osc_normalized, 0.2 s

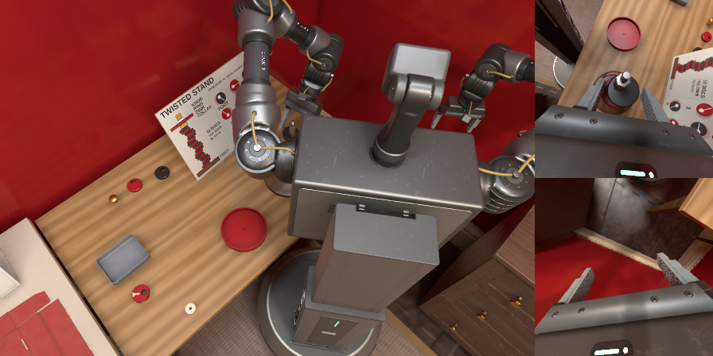R 505 -329 187, 0 0 -100, 0 100 0, 110. L 346 211 254, -51 28 -81, 48 88 0, 64. Base. Camera -400 162 1210, 50 9 -86, 16 -99 -1

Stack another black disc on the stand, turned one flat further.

[0.000, 0.000, 0.000, 0.000, 0.000, 0.000, -1.00, 0.000, 0.000, 0.000, 0.002, 0.005, -0.001, -0.40, 0.000, 0.000, 0.000]
